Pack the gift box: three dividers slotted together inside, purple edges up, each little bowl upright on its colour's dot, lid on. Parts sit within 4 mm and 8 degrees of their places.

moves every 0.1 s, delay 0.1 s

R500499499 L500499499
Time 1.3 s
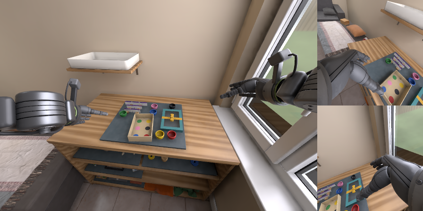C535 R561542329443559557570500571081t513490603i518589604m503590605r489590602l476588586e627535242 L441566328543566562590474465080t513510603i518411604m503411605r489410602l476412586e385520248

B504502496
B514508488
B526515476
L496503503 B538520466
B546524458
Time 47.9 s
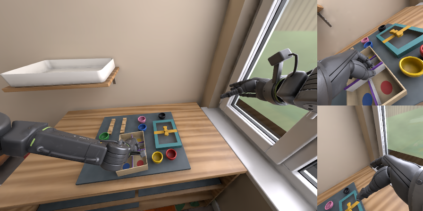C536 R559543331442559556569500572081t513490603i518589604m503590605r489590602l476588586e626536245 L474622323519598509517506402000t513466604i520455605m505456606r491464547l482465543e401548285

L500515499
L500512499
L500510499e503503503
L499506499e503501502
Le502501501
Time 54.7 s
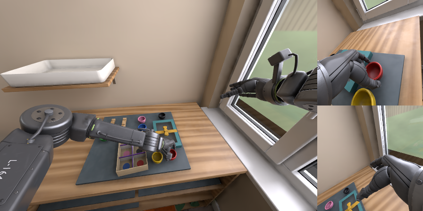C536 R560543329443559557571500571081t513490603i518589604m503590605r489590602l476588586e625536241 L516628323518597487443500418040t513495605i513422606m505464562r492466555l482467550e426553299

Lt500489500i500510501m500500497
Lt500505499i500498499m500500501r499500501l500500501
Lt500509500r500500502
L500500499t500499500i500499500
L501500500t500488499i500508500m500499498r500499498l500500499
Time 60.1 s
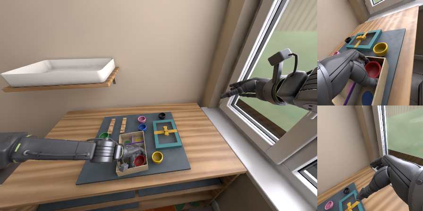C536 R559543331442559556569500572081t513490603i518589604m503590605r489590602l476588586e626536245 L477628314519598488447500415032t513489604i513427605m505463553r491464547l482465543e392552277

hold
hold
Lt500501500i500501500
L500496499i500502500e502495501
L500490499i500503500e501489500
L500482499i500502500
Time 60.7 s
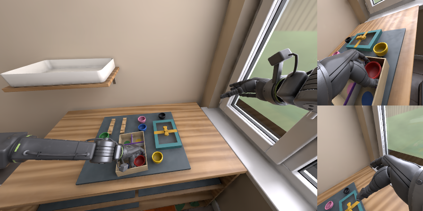C536 R559543331442559556569500572081t513490603i518589604m503590605r489590602l476588586e626536245 L477627314519598488447500415034t513491604i513426605m505463553r491464547l482465543e392552277

L500475499
L499474504t500503500m500501502r500500501l500500501
L498476514m500500505r500501504l501502502
L498482528502500503500m500500506r500501503l500502504
L497489541504500506500t500501500m500500505r500501505l500501503e522480515
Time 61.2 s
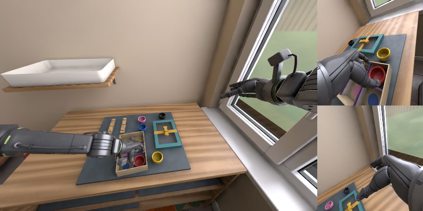C536 R559543331442559556569500572081t513490603i518589604m503590605r489590602l476588586e626536245 L476619316519598488447500415035t513493604i513427605m505463555r491465548l482466544e392545276

L497495552506500509500m500500505r500501504l500500502e524487519
L496499559507501510500r500501504l500499503e526497522
L496501562507501510500e526502522
L495502563507501509500m500500501r500500502l500500501e530502523
L495503564507501509500l500500501e533502523
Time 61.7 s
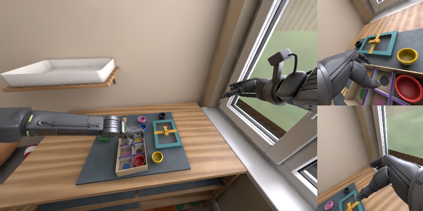C536 R559543331442559556570500572081t513490603i518589604m503590605r489590602l476588586e626536245 L474617336507600494447499415036t513494604i513427605m505463562r491466555l482466548e401540283

L495503564508501510500
L495503564508501510500
L495502564508501510500
L495503564507501509500
L495503564507500509500
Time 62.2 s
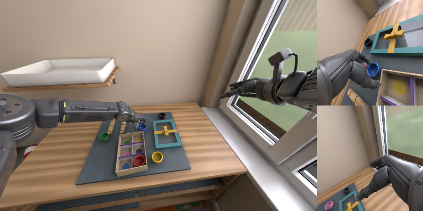C536 R559543331442559556570500572081t513490603i518589604m503590605r489590602l476588586e626536244 L472618363494600503445499416036t513494604i513427605m505463562r491466556l481466549e415543292

L496503558507500509500
L496503549506500508500
L497503534505500506500
L497502520
hold
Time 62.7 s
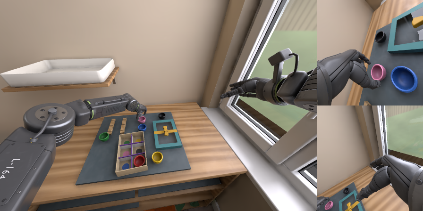C536 R560543329443559557571500571081t513490603i518589604m503590605r489590602l476588586e625536241 L472619385483598511443499418036t513494604i513427605m505463562r491466556l481466549e429553299

hold
hold
hold
hold
L499508498500501500500t500505500i500495500e504503501
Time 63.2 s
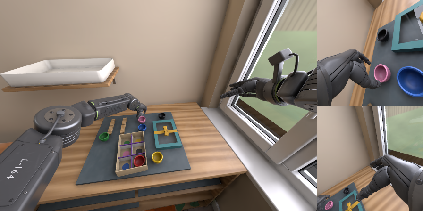C536 R560543329443559557571500571081t513490603i518589604m503590605r489590602l476588586e625536241 L471619387481597513443500418036t513494604i513427605m505463562r491466556l481466549e432555300

L499516496
L498523496t500504500i500496500
L499524497
L499518498
hold
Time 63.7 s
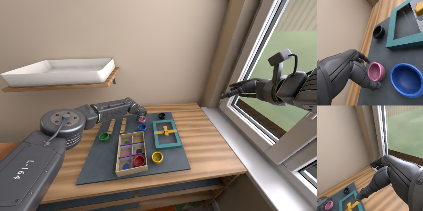C536 R560543329443559557571500571081t513490603i518589604m503590605r489590602l476588586e625536241 L471627387482597513443500418043t513498605i513423605m505463562r491466556l481466549e433558300

L499504499
hold
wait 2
L499499499t500497500i500503500l501501501
Lt500492500i500508500
L499499499t500488500i500512500
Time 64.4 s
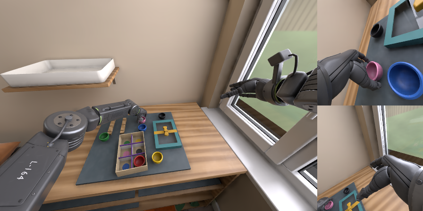C536 R560543329443559557571500571081t513490603i518589604m503590605r489590602l476588586e625536241 L471629387482597513443500418042t513498604i513423605m505463562r491466556l482467549e433560300

L499499499t500489500i500511500
Lt500497500i500503500r500500499
Lt501492500i501509500m500500498r500500498l500500498
Lt501486499i501514499m500500497r500500497
Ll501500498
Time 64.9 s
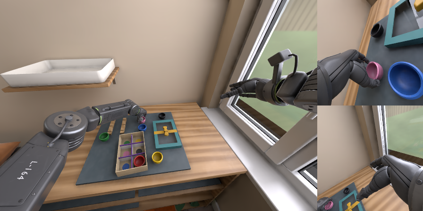C536 R560543329443559557571500571081t513490603i518589604m503590605r489590602l476588586e625536241 L471628387482597513443500418032t512492605i513431606m505463561r491466555l482467549e433560300

Lt501484498i501515498m500500497r500500498l501499498
L499498499t501484498i501515498r500500498
L499491499m500500497r500500498l500500498
L499483499i501516498r500500498l500500498
L500471498
L499463497m500500498r500500498l500500498
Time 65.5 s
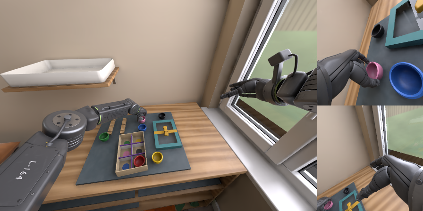C536 R560543329443559557571500571081t513490603i518589604m503590605r489590602l476588586e625536241 L471627387481597513443500418031t513491605i512431606m505463557r492466551l482467546e433559300

L498463488
L495469478
L492479464m500500498r500499498l500499499e464472486
L489488452e460471482
L488494442e457473478
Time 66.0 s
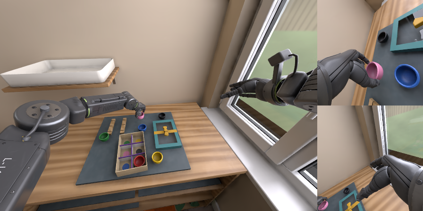C536 R560543329443559557571500571081t513490603i518589604m503590605r489590602l476588586e625536241 L470614382481597513443500418031t513491605i512431606m505463554r492466549l482466544e425548297

L487497436e457476475
L487499434e458481473
L486500433e459487472
L487501433e460493471
L487500433e463496471
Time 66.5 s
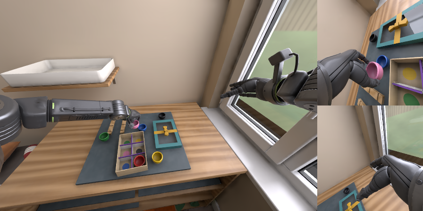C536 R559543331442559556569500572081t513490603i518589604m503590605r489590602l476588586e626537245 L464613358481597513444501417031t513491605i512431606m505463553r492466548l482466543e407539287

L487500434e465498470
L487500437500500500500e468500470
L489500446
L492501457
L495503473
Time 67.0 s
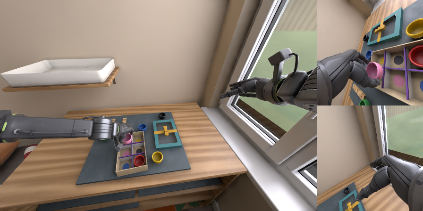C536 R559543331442559556569500572081t513490603i518589604m503590605r489590602l476588586e626537245 L459613333481597514444501417031t513491605i512431606m505463553r492466548l482466543e393539275

L497506486
L499507494
L499506497499500500500t500484498i502516498m500499499r500499499l500499499
L499504498
L499502499
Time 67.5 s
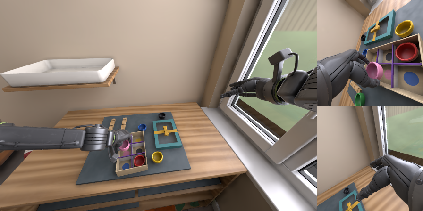C536 R559543331442559556569500572081t513490603i518589604m503590605r489590602l476588586e626536245 L458614327481597513444501417031t512491605i512431606m505463553r492465548l482465543e390540272

hold
hold
hold
L500507499
L499515500
L499522500
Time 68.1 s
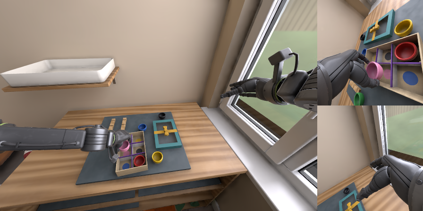C536 R559543331442559556569500572081t513490603i518589604m503590605r489590602l476588586e626536245 L458616327481597513444500417031t512491605i513431606m505462552r492465547l481465543e390541273

L499525499
L499524499e503514507
L500522499
L500515499
L500509499
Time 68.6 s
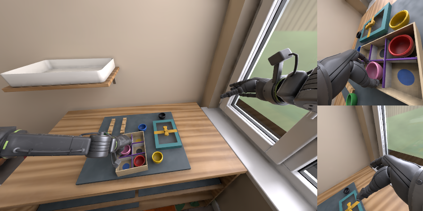C536 R559543331442559556569500572081t513490603i518589604m503590605r489590602l476588586e626536245 L457625327481597513444500417031t512491605i513431606m505462552r492465547l481465543e391547275

hold
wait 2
Lt501488499i501512499r500499500
L500501499t500496500i500504500
Lt500501500i500499500r500501500
Lt500501500i500499500r500501500
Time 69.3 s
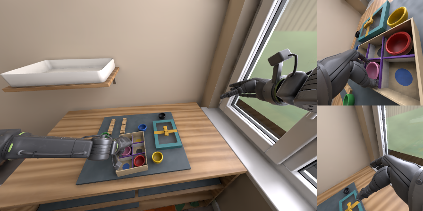C536 R559543331442559556569500572081t513490603i518589604m503590605r489590602l476588586e626537245 L457628327481597513444500417032t512491605i512431606m505462552r492464547l481465543e391549276

Lt500501500i500498500
Lt500502500i501497500
hold
Li501497500
L500499499
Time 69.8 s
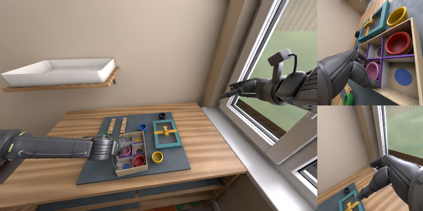C536 R559543331442559556569500572081t513490603i518589604m503590605r489590602l476588586e626537245 L457628327481597513444500417035t512493605i512430606m505462552r492465547l481465542e391549276

L500494499i501496500
L500486499t499502500
L500478499
L498473500i500501500
L490474505e491489487
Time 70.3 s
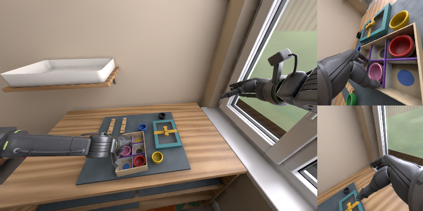C536 R559543331442559556569500572081t513490603i518589604m503590605r489590602l476588586e626537245 L457623327481597513444500417038t512495605i513426606m505462552r492465547l481465542e391547275

L478478513m500501503r500500502l500501501e488493483
L464487522t501499500m500501505r500501503l501502504e485499480
L454495529r500501506l500501503e484507480
L447501533m500500505l501501505e485511482
L443504535m500500505e487513484
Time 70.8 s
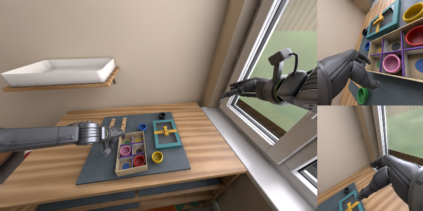C536 R559543331442559556569500572081t513490603i518589604m503590605r489590602l476588586e626537245 L446617334481597512444500417036t512495605i513427606m505463557r492466551l482466546e386544268

L442506535m500500505r500500502l500501503e491511489
L443506534r500500502
L451504530l500500501
L460503523
L474501515r500500501
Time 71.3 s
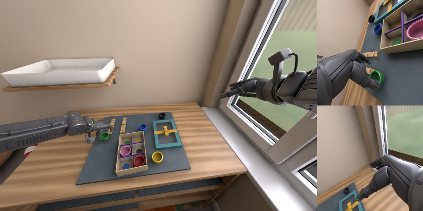C536 R559543331442559556569500572081t513490603i518589604m503590605r489590602l476588586e627537245 L424619348482598512444500417036t512494605i513428606m505463562r492466555l482467549e383548264

L486500508l500500501
hold
hold
hold
hold
L500508498t500504500i499495500
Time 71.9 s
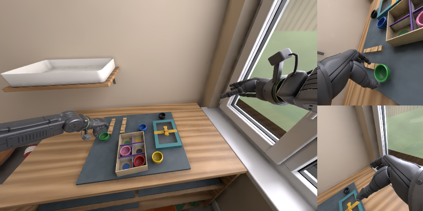C536 R559543331442559556569500572081t513490603i518589604m503590605r489590602l476588586e626537245 L419620351481597513444500417036t512494605i513428606m505463562r492466555l482467550e383549264

L500516497
L500522497499500500500e500517503
L500523498e501516504
L500518498
L500510499
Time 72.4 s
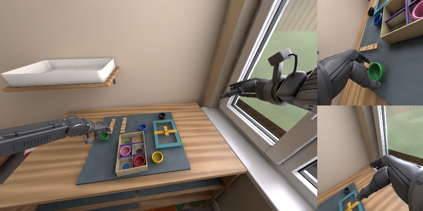C536 R559543331442559556569500572081t513490603i518589604m503590605r489590602l476588586e627537245 L419627350481598512444499417042t512498605i512423606m505463562r492466556l482467550e383553265

hold
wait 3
L500500500t500499500
L501500500t500493500i500506500
Lt500490500i500509500
Lt500490500i500509500
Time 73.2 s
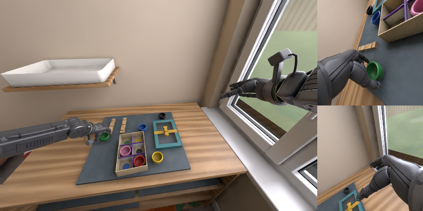C536 R559543331442559556569500572081t513490603i518589604m503590605r489590602l476588586e627537245 L419629350481598512444500417038t512495605i512426606m505463562r492466555l482467550e383554266

L500499500t500492500i500509500
Lt501500500i501501500
Lt501494500i501507500m500500498r500500498l500500498
L500499499t501488499i502512499m500500497l501500498
Lt500487499r500500497
L500498499t500485498i501514498m500500497l501500498
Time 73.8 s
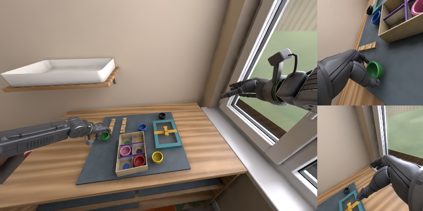C536 R559543331442559556569500572081t513490603i518589604m503590605r489590602l476588586e627537245 L419629351481598512444499417031t513491605i513431606m505463560r492466554l482467549e383554266

L500492499t501484498i501515498m500500497r500500498
L500483499r500500498l500500498
L500471499t501485498m500500497r500500498l500500498
L502463498
L512463496m500500498r500500498l500500498
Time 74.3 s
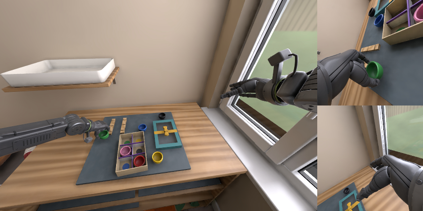C536 R559543331442559556569500572081t513490603i518589604m503590605r489590602l476588586e627537245 L419623350481598512444500417030t513490605i513431606m505463556r492466551l482467546e383553265

L525469493500499500500m500500498r500500498
L542480489
L556489486500498501500e513491518
L565495484m500499499r499499499l500499499e518491524
L568498483501498500500
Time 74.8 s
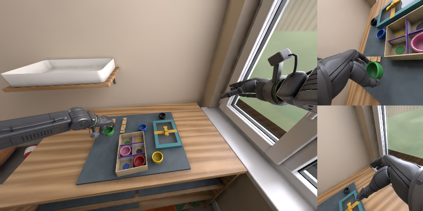C536 R559543331442559556569500572081t513490603i518589604m503590605r489590602l476588586e627537245 L433613347480597512445499416030t513490605i513431606m505463554r492467549l482467544e384548266

L559499485
L546499488
L528502492r500499499l500499499
L514505495
L505506497
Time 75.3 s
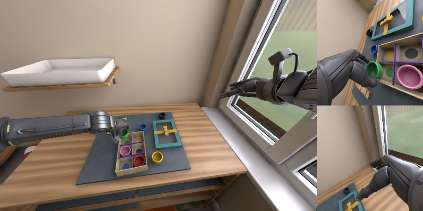C536 R559543331442559556570500572081t513490603i518589604m503590605r489590602l476588586e626537245 L453613343480597512447500415031t513490605i513431606m505462553r491465548l482465543e391547275

L501506498
hold
L500502499
hold
hold
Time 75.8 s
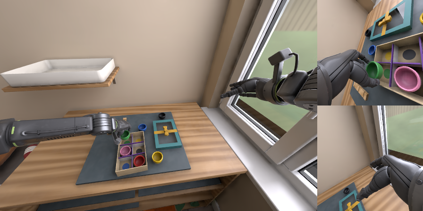C536 R559543331442559556569500572081t513490603i518589604m503590605r489590602l476588586e626537245 L454615343481597512447500415031t513490605i513431606m505462553r492465547l482465543e391548276

hold
L498507499
L498515499
L498521499
L499524499e502511504
L499523500
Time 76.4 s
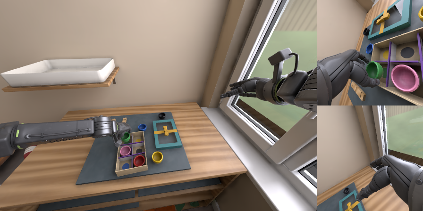C536 R559543331442559556569500572081t513490603i518589604m503590605r489590602l476588586e626537245 L454620343481597512447500415031t513490605i513431606m505462553r492465547l482465543e392551276

L499521499
L500515499
L500509499
hold
hold
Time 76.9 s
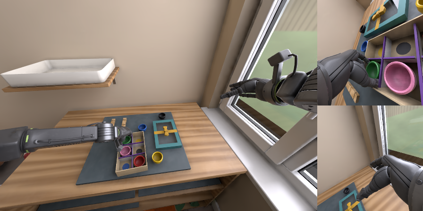C536 R559543331442559556569500572081t513490603i518589604m503590605r489590602l476588586e626537245 L453627343481597512447500415031t513490605i513431606m505462553r492465547l482465543e392555278

hold
hold
Lt501492499i500508499
L500500499t499500500i500501500
Lt500501500i500499500
Lt500501500i500498500
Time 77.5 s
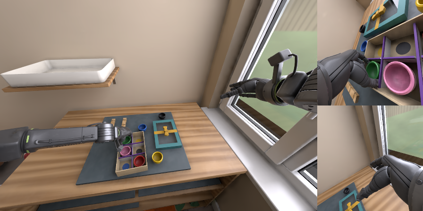C536 R559543331442559556569500572081t513490603i518589604m503590605r489590602l476588586e626537245 L453628343481597512447500415033t513491605i513430606m505462553r492465547l482465543e392555278

L499500499t500502500i500498500
hold
hold
hold
L500496499t500502500
L500489499
